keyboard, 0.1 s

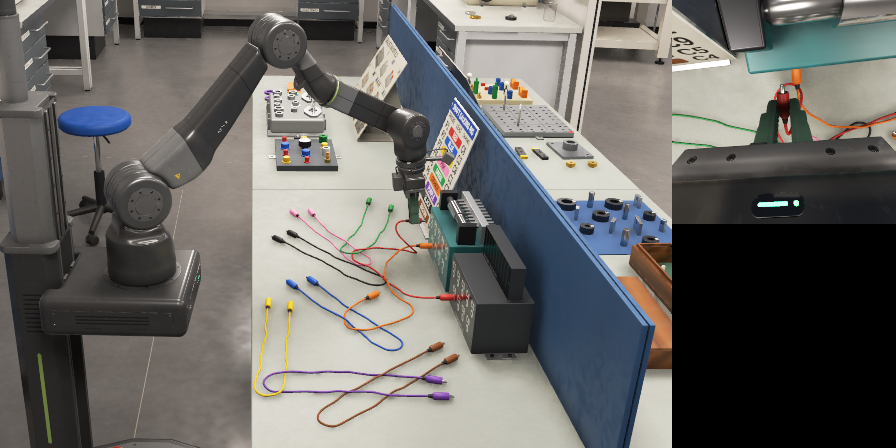R 214 827 1877, 12 99 1, 6 0 -100, 13. Base. Camera 1786, 1 41 91, 100 -3 0

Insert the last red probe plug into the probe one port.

> d1 f3 x12
